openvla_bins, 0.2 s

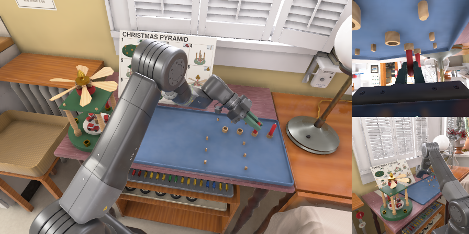R 314 33 802, 74 67 2, 52 -60 61, 13. Base. Camera 643, 1 -71 -70

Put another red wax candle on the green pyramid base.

128 125 125 128 128 128 23 128 128 128
